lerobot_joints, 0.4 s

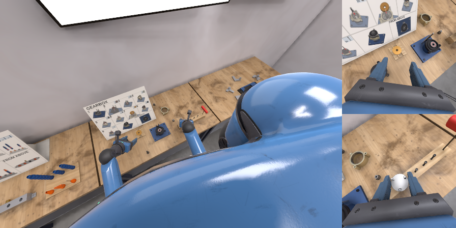R joints 10 -24 114 -15 -53 -156, 406 -320 78, 56 -31 -77, -48 -87 0, 46. L joints -6 -18 120 23 -69 144, 430 94 135, 49 -42 -77, -65 -76 0, 60. Torso joints 831. Base. Camera 90 -32 881, 45 -24 -86, -47 -88 0
{"right_j1.pos": 9.8, "right_j2.pos": -23.9, "right_j3.pos": 113.8, "right_j4.pos": -15.4, "right_j5.pos": -53.0, "right_j6.pos": -155.6, "right_grip.pos": 49, "left_j1.pos": -6.4, "left_j2.pos": -17.8, "left_j3.pos": 119.5, "left_j4.pos": 23.1, "left_j5.pos": -68.7, "left_j6.pos": 143.5, "left_grip.pos": 64, "t1.pos": 830.8, "forward.pos": 0.0, "left.pos": 0.0, "turn_left.pos": 0.0}

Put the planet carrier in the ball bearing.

{"right_j1.pos": -3.4, "right_j2.pos": -23.4, "right_j3.pos": 120.6, "right_j4.pos": -22.5, "right_j5.pos": -64.1, "right_j6.pos": -143.8, "right_grip.pos": 38, "left_j1.pos": -6.4, "left_j2.pos": -17.7, "left_j3.pos": 119.5, "left_j4.pos": 23.1, "left_j5.pos": -68.7, "left_j6.pos": 143.5, "left_grip.pos": 64, "t1.pos": 830.9, "forward.pos": 0.0, "left.pos": -0.2, "turn_left.pos": 0.0}
